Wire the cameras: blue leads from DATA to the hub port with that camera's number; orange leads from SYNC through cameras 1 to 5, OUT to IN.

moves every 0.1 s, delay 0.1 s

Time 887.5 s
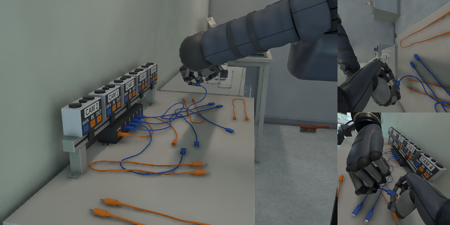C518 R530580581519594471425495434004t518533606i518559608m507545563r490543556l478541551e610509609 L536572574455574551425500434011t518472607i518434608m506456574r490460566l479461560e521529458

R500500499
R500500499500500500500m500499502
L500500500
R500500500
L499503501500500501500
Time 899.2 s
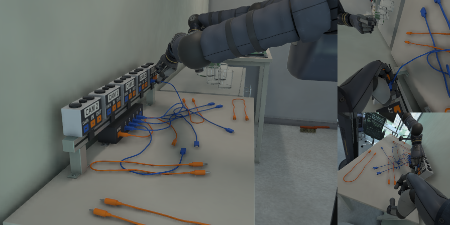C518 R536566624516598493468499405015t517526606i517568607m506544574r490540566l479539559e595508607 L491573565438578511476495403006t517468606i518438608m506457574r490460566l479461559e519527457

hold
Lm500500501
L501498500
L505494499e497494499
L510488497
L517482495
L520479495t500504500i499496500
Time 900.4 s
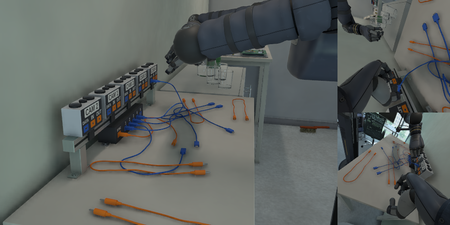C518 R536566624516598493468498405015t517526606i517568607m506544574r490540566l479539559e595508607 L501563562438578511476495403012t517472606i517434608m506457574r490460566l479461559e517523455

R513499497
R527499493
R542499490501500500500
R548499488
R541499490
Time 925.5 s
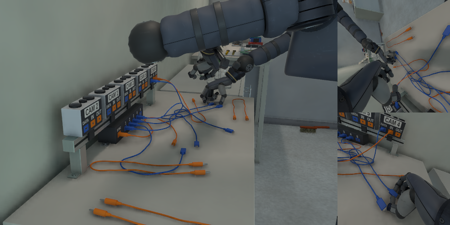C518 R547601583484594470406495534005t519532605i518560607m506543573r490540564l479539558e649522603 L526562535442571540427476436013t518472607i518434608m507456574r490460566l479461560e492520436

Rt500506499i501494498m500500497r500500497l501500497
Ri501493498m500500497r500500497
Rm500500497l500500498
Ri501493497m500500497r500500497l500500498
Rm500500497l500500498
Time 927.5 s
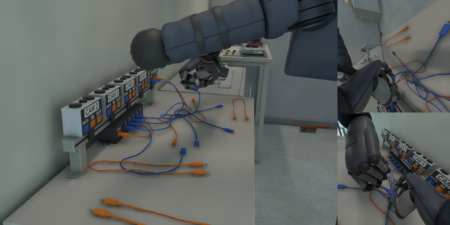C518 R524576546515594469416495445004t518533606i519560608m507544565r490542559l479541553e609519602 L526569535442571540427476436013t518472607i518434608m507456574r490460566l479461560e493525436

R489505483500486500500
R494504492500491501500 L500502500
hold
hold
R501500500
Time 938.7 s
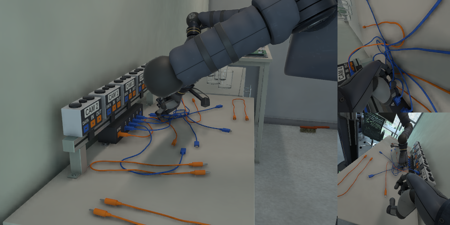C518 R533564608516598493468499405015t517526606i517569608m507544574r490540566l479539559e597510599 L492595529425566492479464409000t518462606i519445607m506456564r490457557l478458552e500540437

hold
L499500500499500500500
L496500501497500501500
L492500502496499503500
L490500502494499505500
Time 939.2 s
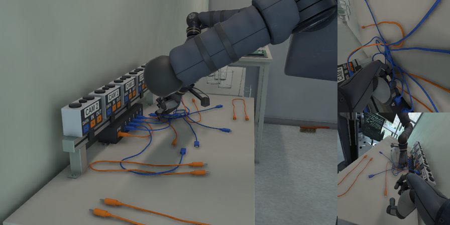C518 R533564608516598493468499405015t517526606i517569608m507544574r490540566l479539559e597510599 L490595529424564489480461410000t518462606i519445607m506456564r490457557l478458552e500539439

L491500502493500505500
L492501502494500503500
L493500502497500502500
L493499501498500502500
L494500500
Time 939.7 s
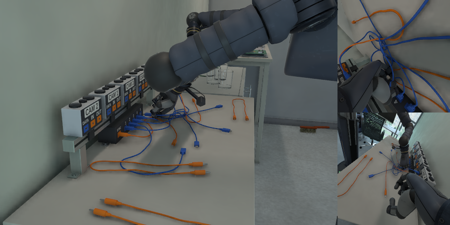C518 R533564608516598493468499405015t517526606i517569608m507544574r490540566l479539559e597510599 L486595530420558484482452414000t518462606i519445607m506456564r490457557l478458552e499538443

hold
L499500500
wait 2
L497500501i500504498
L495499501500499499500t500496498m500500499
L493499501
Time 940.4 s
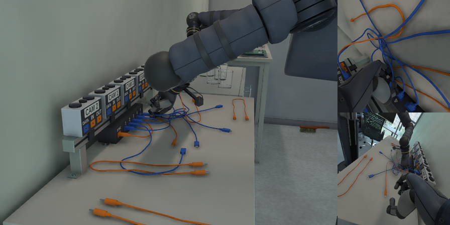C518 R533564608516598493468499405015t517526606i517569608m507544574r490540566l479539559e597510599 L484595530420558483483451414000t518462606i519445607m506456564r490457557l478458552e499538444

L492499501m500499499
L491499501500499501500
L490499501
hold
hold
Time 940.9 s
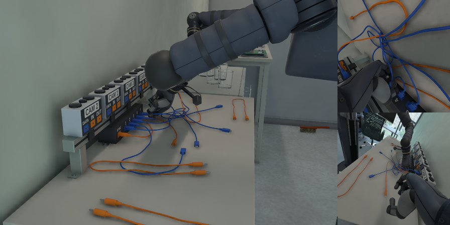C518 R534563608516598493468499405015t517526606i517569608m507544574r490540566l479539559e597510599 L483595531421558482483451414000t519462604i519446606m506455563r490457557l478458552e499537444

hold
L486499500t500494499i501506498
L482498500500499501500t501491497i502509496
L480498500500498502500t500491497
L479499500l500500499
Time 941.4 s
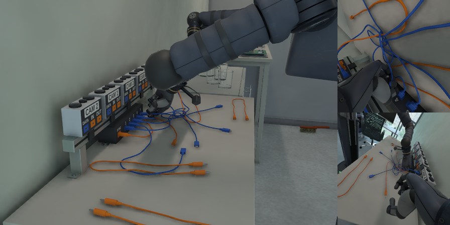C518 R534563608516598493468499405015t517526606i517569608m507544574r490540566l479539559e597510599 L482595531421558482483451414000t520461604i521447605m506455563r490457557l478458552e499537444

L482499501
hold
hold
L490500501
L496500501500500500500
L501501501
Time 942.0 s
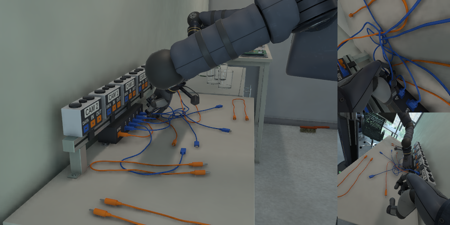C518 R534563608516598493468499405015t517526606i517569608m507544574r490540566l479539559e597510599 L482595530420558482484451414000t520460603i523447606m506455563r490457556l478458551e499537444

L504501500
L504501501500500500500i498508496m500500499r499500499
Lt500493497
L502500501t501497498i499503497m500501502r500501502l500501501
Lt500504501i498495500m500502507r500502506l501502505
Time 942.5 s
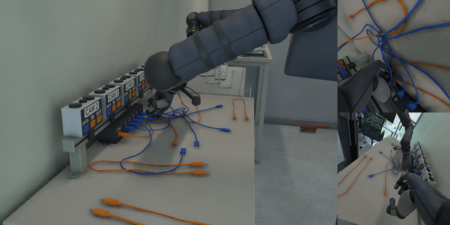C518 R533564608516598493468499405015t517526606i517569608m507544574r490540566l479539559e597510599 L482595530420558482484451414000t518459604i521449606m506455563r490457556l478458551e499538443

Lt500509503i497490501m500501507l500501506
Lt500509504i498489502m500501508r500501507l501501507
Lt500506501i498491501m500500507
Lt500502500i498494501r500501503
Lt500500499m500499503
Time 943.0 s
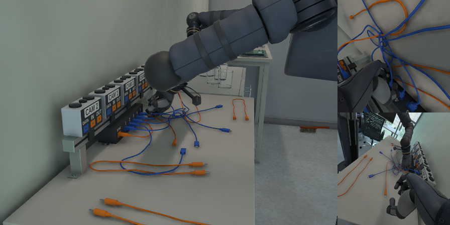C518 R534564608516598493468499405015t517526606i517569608m507544574r490540566l479539559e597510599 L483595531420558483483451414006t518468607i518437608m506457574r490459565l479461559e499538444

hold
Li499500500m499500501
L501499500i499501500m499500500
L505494499i499502499
L510488497m500500499
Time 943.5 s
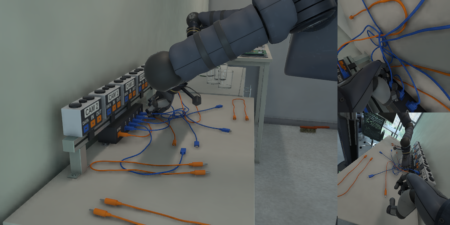C518 R533564608516598493468499405015t517526606i517569608m507544574r490540566l479539559e597510599 L483595531420558483483451414007t518468606i517435608m506456576r490460566l479461559e499538444

L516482495i500502499m500500499
L520479495t500504500i499498500m500500499e496492500
L518483496
L512489497i499497500m500500499
L506495498i499498500
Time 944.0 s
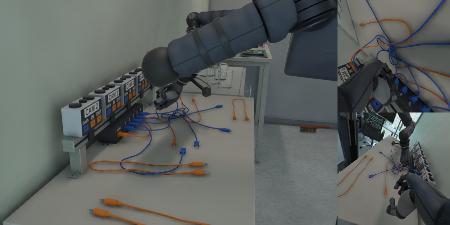C518 R533564608516598493468499405015t517526606i517569608m507544574r490540566l479539559e597510599 L492586529420558483483452414011t518471606i517434608m506456575r490460566l479461559e498535443

hold
hold
R501495498500507500500t500503500i500497500 L503495499500501499500i500501500
R503491496499514499500i500498499 L506489499501502499500
R508489492499523499500t500502500i500498500 L510482499503503499500
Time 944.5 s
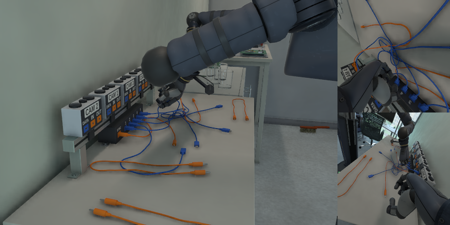C518 R533563608516598492462499408013t517527606i517567608m507544574r490540566l479539559e602510601 L493584528421559483482452414012t518472606i517433608m506457574r490460566l479461559e498534443

R511489486498529499500i500498500 L513479500504505499500
R513491483497533499500i500499500 L515479500505506498500
R514494482497533499500t500501499i500498499e557496509 L516481500505506498500
R514498481497533499500t500500501i500500501e555494505 L516484500505507497500
R513500480497533499500t500500501i500500501e549493502 L516485501505508497500
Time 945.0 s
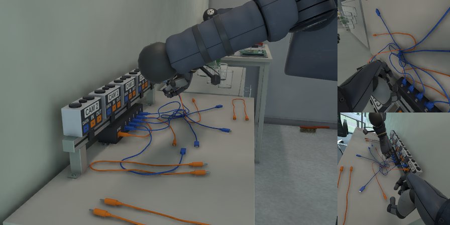C518 R539558600511598481419498441010t517529606i518565607m507544574r490540566l479539559e630508607 L501574529421562496472459413012t518472606i517434608m506457574r490460566l479461559e496531439

R514503480497533499500e546492499 L517487502506508496500
R514505480497533500500 L517488502506509496500
R514508480497533500500 L517489502506509496500
R514510479497532501500 L517490502506509496500
R512512480497530501500 L516492503506509495500
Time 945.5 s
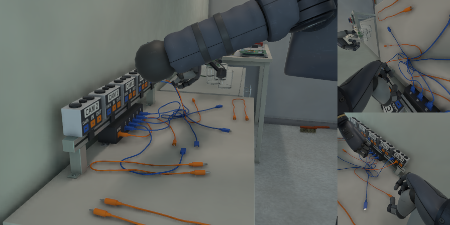C518 R546561589498596474400497498011t517529607i518565608m507544574r490540566l479539559e652505605 L510567531427566516456471415012t518472606i517434608m506457574r490460566l479461559e495531434

R512514482497528501500 L514493503505509495500
R511518483497528501500e514509495 L514493503505509495500
R511522483498528501500e508518495 L515493503506509495500
R510528485498528501500e502520497 L515494503506509494500
R509533487499527502500 L515494503505510493500
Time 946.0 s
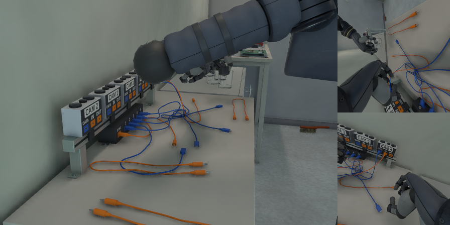C518 R552571580482595475412496548011t517529607i518565608m507544574r490540566l479539559e658510603 L519564533437570534440485421012t518472606i517434608m506457574r490460566l479461559e495530429

R506537489499524503500 L514495503505510494500
R504540492499520502500 L512496503505510494500
R503537495500515501500 L510498503504509494500
R502528498500509501500 L506499502503506495500
R501516499 L503500500501504497500
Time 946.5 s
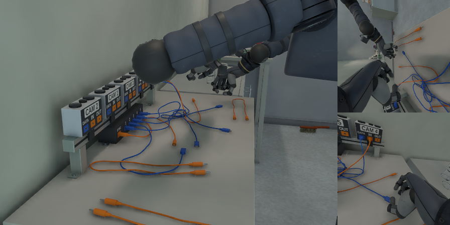C518 R555590575471594481435495576011t517529607i518565608m507544574r490540566l479539559e653523601 L526562535452573550427498432012t518472606i517434608m506457574r490460566l479461559e495529425

R500506500500501500500
hold
R500500500 L500500500
hold
R500503500
R500508500
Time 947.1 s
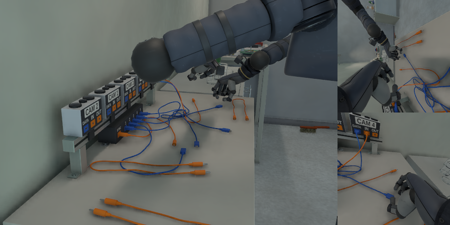C518 R555593575470594482436495577011t517529607i518565608m507544574r490540566l479539559e653525601 L526562535455573551425500434012t518472606i517434608m506457574r490460566l479461559e494529425

R500513500500501500500
R499517500
R500517500e495506499
R500513500
R500506501
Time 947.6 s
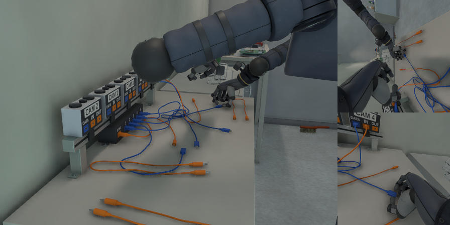C518 R555600575470594482437495578011t517529607i518565608m507544574r490540566l479539559e651528600 L526562535455573551425500434012t518472606i517434608m506457574r490460566l479461559e494529425

Ri500499500
R500504500t500504501i501495500
Ri501495500
Ri501495500
Rt499502501i500495500
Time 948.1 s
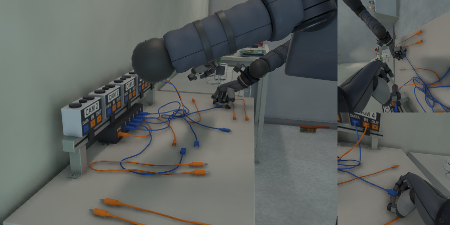C518 R555601575470594482437495578005t518532606i518561608m507544574r490540566l479539559e651528600 L526562535455573551425500434012t518472606i517434608m506457574r490460566l479461559e494529425

Rt499498500i500498499
Rt499501499i500496497m500500498r500501499l500501499
Rt500504498i501495496m500500497r500500497l501500497
Rt500505499i501495497m500500497l501501497
Rt500505499i501493497m500500497r500500497
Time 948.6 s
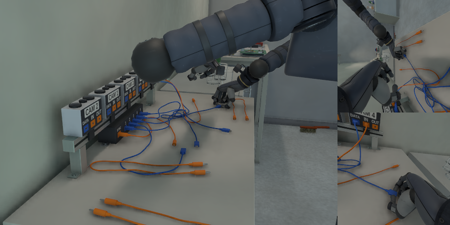C518 R555601575470594482437495578003t519533605i518560608m507544571r490540563l479539557e651528600 L526562535455573551425500434012t518472606i517434608m506457574r490460566l479461559e494529425

Rm500500497r500500497l501500498
Rm500500497r500500497l500500498
Rm500500497r500500497l500500498
hold
R499496501500498500500m500500497r500501497l500501498
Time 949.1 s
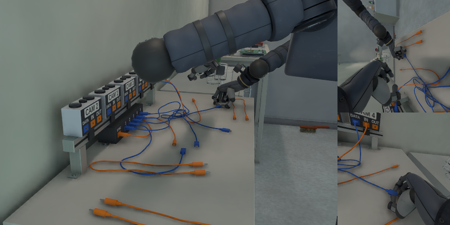C518 R555601575470594482437495577003t519534605i518560608m507544567r490540559l479540554e651528600 L526562535455573551425500434012t518472606i517434608m506457574r490460566l479461559e494529425

R498486499500495500500 L499502501
R493474495500488500500t499504498m500500497l500501498 L500503500
R488467489500481500500t499502499i501496498m500501498r499501499l500501499 L501504499
R482467484500476500500t500501499m500501500r499502500 L500504499
R479472481500473500500m500500502l500500501 L499505500
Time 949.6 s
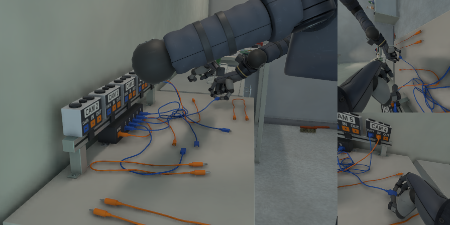C518 R550588571476594475419495559004t518534606i518560608m507545563r490542557l478541551e651521603 L526563535455573551425500434012t518472606i517434608m506457574r490460566l479461559e495529425

R477478480500472500500t500501499r500500501 L499505501
R475481479500472500500r500500501e473486508 L500505501
R475485478500471500500e467484508 L500505500
R475488478500471500500 L500505499
R475491477500471500500 L500505499
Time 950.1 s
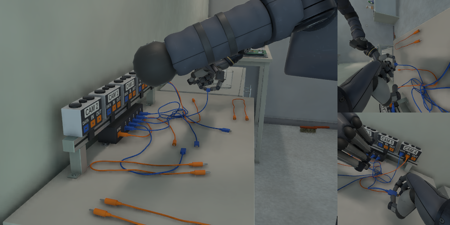C518 R538579559492594467401495510003t518533606i518560608m507544565r490542558l478541552e636514606 L526566535455573551425500434012t518472606i517434608m506457574r490460566l479461559e495531424

R474492477500471500500 L500505500
R474494477500470500500 L500505500
R475496477500470500500 L500504500
R476498477499470500500 L500504500
R479501478499471500500t500502499i501495498 L501505500
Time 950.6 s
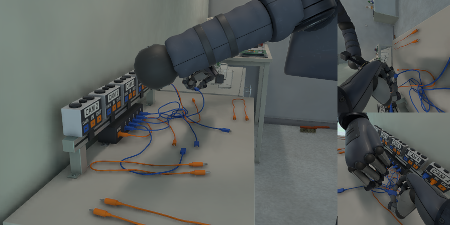C518 R525576547511594468410496457003t518533606i518560608m507544565r490542558l478541553e612513604 L526568535455573551425500434012t518472606i517434608m506457574r490460566l479461559e496532424

R484503483499476501500i501494497m500500499r500500499l501500499 L501504500
R490504489500482501500t500504498m500501498r500501498 L500502500
R496503495500490501500i501493497 L500501500
R500502498500496500500t500502499i501495498l500501499
Rt500501499i501496498m500500501l500500501
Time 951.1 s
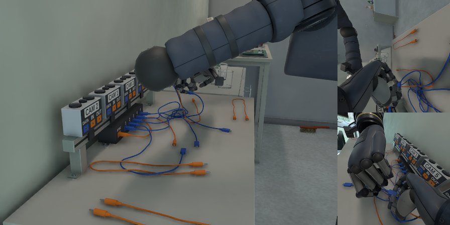C518 R520578542519594471425495434004t518533606i519559608m507545563r490543556l479541551e601519599 L526570535455573551425500434012t518472606i517434608m506457574r490460566l479461559e496533424

Rr500499501
Rm500499502
Rr500499501 L499501500
L499504501501499500500
L498508503
